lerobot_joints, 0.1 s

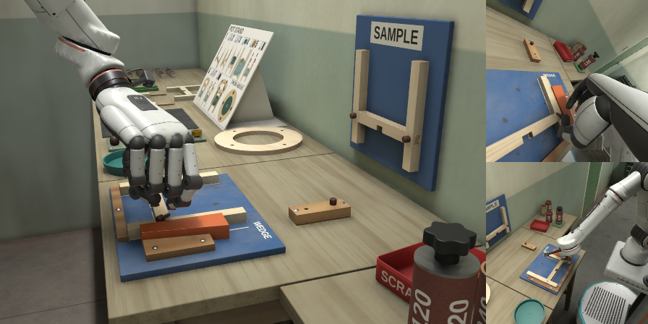R joints -49 20 120 -67 77 104, 442 207 47, -6 -17 -98, 63 -77 9, 7, tips 25 47 155, 25 86 157, 9 63 98, -14 57 86, -31 56 79. Torso joints 501. Base. Camera 394 -496 362, 23 91 -33, 97 -26 -2
{"j1.pos": -48.8, "j2.pos": 19.7, "j3.pos": 120.4, "j4.pos": -66.9, "j5.pos": 77.4, "j6.pos": 103.9, "grip.pos": 5, "thumb_x.pos": 24.8, "thumb_y.pos": 46.7, "thumb_z.pos": 154.7, "index_x.pos": 25.1, "index_y.pos": 86.1, "index_z.pos": 156.8, "middle_x.pos": 9.3, "middle_y.pos": 63.1, "middle_z.pos": 97.8, "ring_x.pos": -14.1, "ring_y.pos": 57.1, "ring_z.pos": 86.0, "little_x.pos": -30.8, "little_y.pos": 56.1, "little_z.pos": 79.0, "t1.pos": 500.6, "forward.pos": 0.0, "left.pos": 0.0, "turn_left.pos": 0.0}

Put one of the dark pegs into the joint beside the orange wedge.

{"j1.pos": -47.5, "j2.pos": 15.4, "j3.pos": 124.6, "j4.pos": -64.9, "j5.pos": 70.4, "j6.pos": 108.5, "grip.pos": 5, "thumb_x.pos": 24.9, "thumb_y.pos": 47.1, "thumb_z.pos": 154.7, "index_x.pos": 25.1, "index_y.pos": 86.0, "index_z.pos": 156.7, "middle_x.pos": 8.8, "middle_y.pos": 63.0, "middle_z.pos": 100.5, "ring_x.pos": -14.1, "ring_y.pos": 57.3, "ring_z.pos": 91.6, "little_x.pos": -30.5, "little_y.pos": 56.1, "little_z.pos": 80.8, "t1.pos": 500.5, "forward.pos": 0.1, "left.pos": 0.0, "turn_left.pos": 0.0}
